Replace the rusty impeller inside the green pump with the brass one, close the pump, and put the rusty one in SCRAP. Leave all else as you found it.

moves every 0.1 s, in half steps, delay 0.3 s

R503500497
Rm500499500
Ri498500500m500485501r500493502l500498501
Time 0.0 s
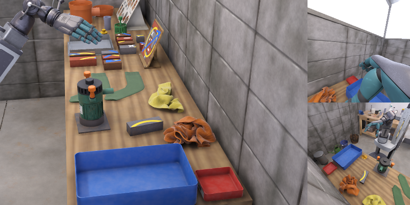C527 R443629628565574517560464429093t515490622i521603619m504605623r487605619l472601598e378622627

Ri496500500m500461494r500464501l501481507
Ri495500500m501442477r501442485l504457503
Rm502449466r503439464l509440482
Rm502471471r504462462l509452467
Rr503484472
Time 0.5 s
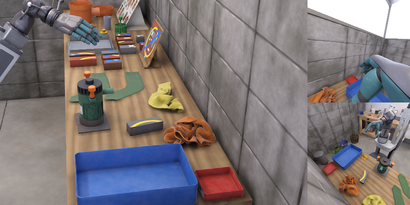C527 R443629628565574517560463429085t515490622i518603619m504577621r487583623l472590603e378623627

Rm501497493r501496490l502495487
Rm500499497r500499497l501499498
R503498497r500499498l501499498
R503490497r500500496e501490498
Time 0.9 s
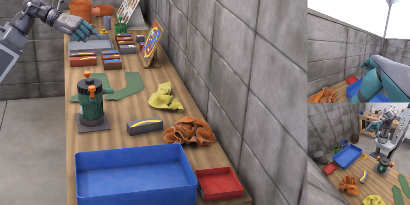C527 R443629628565574517560463429065t515490622i516603619m506537589r491532582l481534575e378622627

R503478497r500500497e500478500
R504468498l501500498e500466500
R504460498e500458500
R503450497e500450500
R503442497e500442500
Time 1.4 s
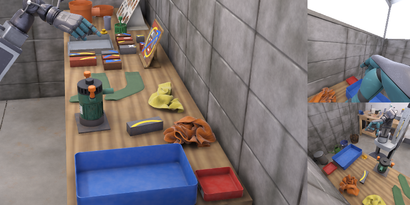C527 R443626628565574517560463429065t515490622i516603619m506537587r491531579l481533572e378620627

R503446497e500446500
R503454497e500454500
R503458497e500458500
R503454497e500454500
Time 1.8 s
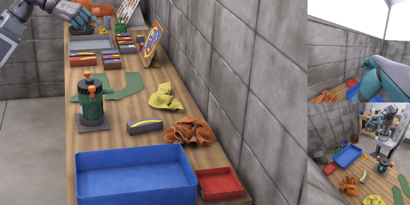C527 R443615628565574517560463429065t515490622i516603619m506537587r491531578l481533571e379609627

R503454497e500454500
R503456497e500456500
R504456498e502456501
R504454498e502454501
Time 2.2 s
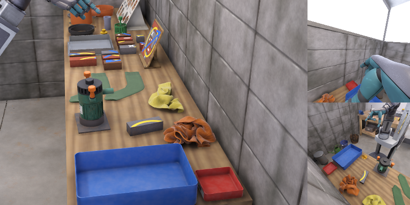C527 R443605628565574517560463429065t515490622i516603619m506537587r491531578l481533571e379599627

R503456497e500456500
R503456497e500456500
R504458495e500456500
R504456495e500456500
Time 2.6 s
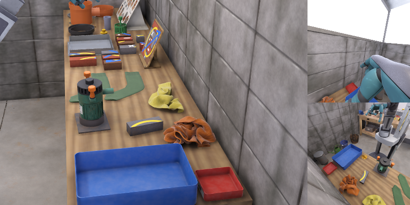C527 R443595628565574517560463429065t515490622i516603619m506537587r491531578l481533571e379589628

R503456497e500454500
R503458497e500456500
R503462497e500462500
R503472497e500470500
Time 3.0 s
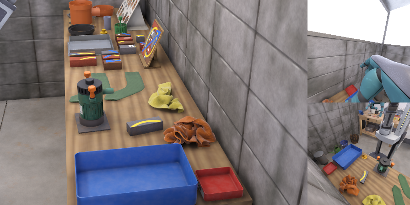C527 R443586628565574517560463429065t515490622i516603619m506537587r491531578l481533571e379580627

R504484498
hold
hold
hold
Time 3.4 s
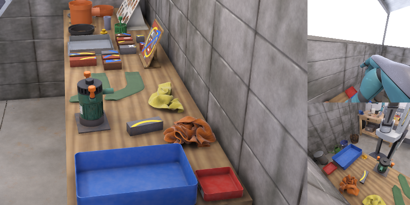C527 R443578628565574517560463429065t515490622i516603619m506537587r491531578l481533571e378572627

hold
hold
B495501500
B483504500
B468508500
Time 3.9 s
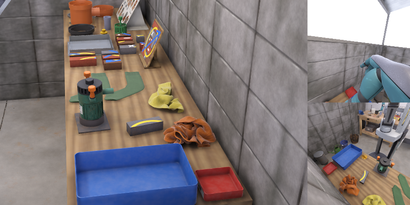C527 R443577628565574517560463429065t515490622i516603619m506537587r491531578l481533571e378571627

R490494500 B456511500
B448513500
B445514501
B446514501
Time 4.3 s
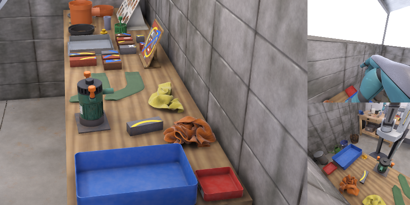C527 R438578629565574518561464429065t515490622i516603619m506537587r491531578l481533571e372571629

B452512500
B462509500
B477505500
hold
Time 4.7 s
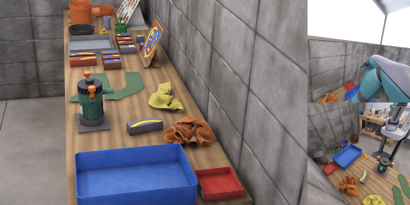C527 R415577637565574518561464429065t515490622i516603619m506537587r491531578l481533571e349571636

hold
hold
hold
hold
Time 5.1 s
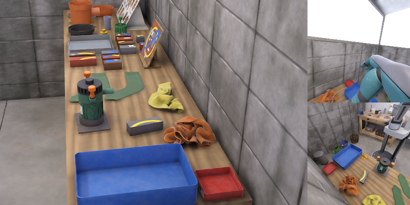C527 R403577639565574517560463429065t515490622i516603619m506537587r491531578l481533571e339571638

hold
hold
hold
R504504498
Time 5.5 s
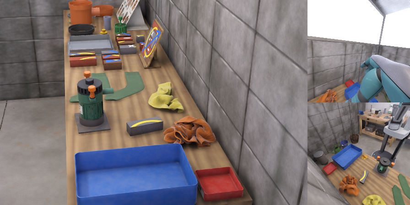C527 R403577639565574518561463429065t515490622i516603619m506537587r491531578l481533571e338571639

R513514503503502505500
R530532511505506512500
R546554520508510519500
R557574529510514526500
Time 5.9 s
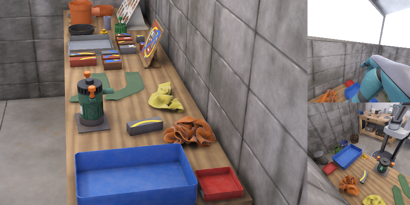C527 R403577639565574518561463429065t515490622i516603619m506537587r491531578l481533571e338571639

R564596532510520532500
R570616534510524535500
R570632534511528537500
R569646533508532540500
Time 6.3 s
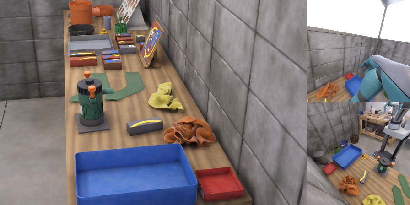C527 R411588644556581518559475423065t515490622i516603619m506537587r491531578l481533571e349574645

R561654530504536539500
R552658528501538537500
R542654522499536536500
R531644515497534532500
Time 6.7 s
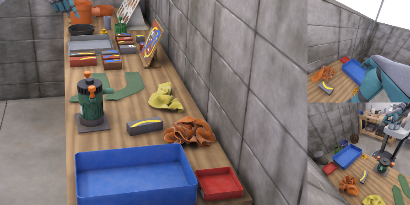C527 R425617652536592514546496411065t515490622i516603619m506537587r491531578l481533571e373586657

R522630511496532527500
R513612506494528523500
R507588504493520518500
R504558501495514512500
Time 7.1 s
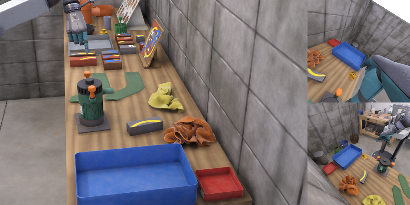C527 R434651657514599507520504402065t515490622i516603619m506537587r491531578l481533571e397608668

R503530500496508507500
hold
hold
hold
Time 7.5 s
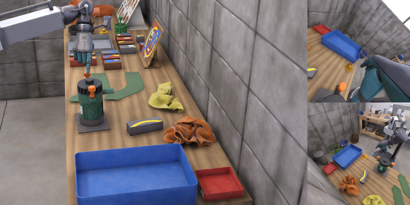C527 R435670659501600501503500400065t515490622i516603619m506537587r491531578l481533570e409624673

hold
hold
R503498497
hold
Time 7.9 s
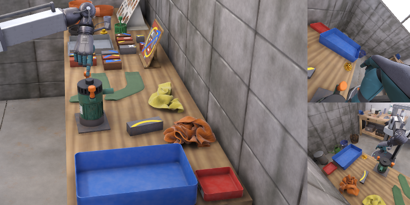C527 R435672659500600500502500400065t515490622i516603619m506537587r491531578l481533570e410626674

hold
R503510497500502500500t500501500
R504520498500506500500t500504500i499496501
R504524498500508500500t500508500i499493502
R504524498500508500500t500510500i500491503
R504526498500508500500t500511500i500492502
R504524501502508501500t500511500i500492502
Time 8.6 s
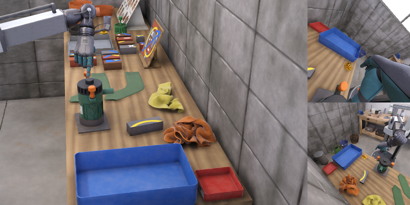C527 R436674659500600500500500400063t515491622i516602619m506537587r491531578l481533570e411627674

R504524501502508501500t500511500i500491502
R504524498500508500500t500510500i500490501
R504524498500508500500t500507500i500490501
R503522500501508498500t500505500
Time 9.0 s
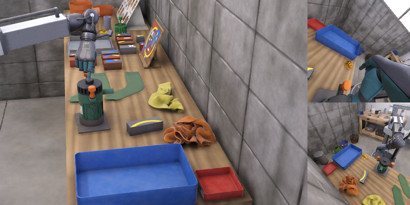C527 R436679659500600500494500400045t515504622i515592622m506537587r491531578l481533570e413632674

R503524500501508498500t500504500i500494500
R503524500500508500500t500504500i500498500
R504524498500508500500t500499500
R503524497500508500500t500500499i499499500
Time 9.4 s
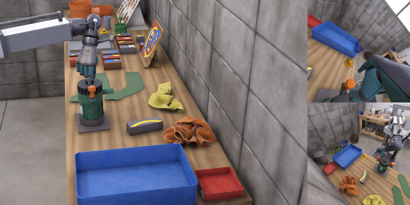C527 R437684659500600500488500401029t515514622i515580623m506536587r491531578l481533570e415636674

R501524498502508501500t500501500
R501522498502506501500t501510498i501490499m500499499r500499498l501500499
R501514498500504500500t500499500i500504500m500499500r500500499l501500500
Rt500499500i500503500m500500501
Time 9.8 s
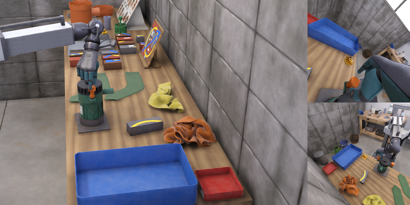C527 R437690659500600500482500402026t515516622i515578623m506536587r491531578l481533570e417641675

Ri499504500m500501501
Ri500499500
hold
Rt500502500i500495500
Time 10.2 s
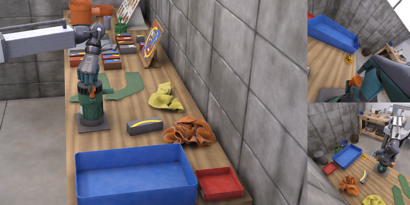C527 R437693659500600500478500402023t515519621i515577623m506536587r491531578l482532570e418644675

R500500497t500505501i500492500
R500502497t500509500i500490499
R500502497t500511500i500492499
Rt500511500
Rt500500499i500501500
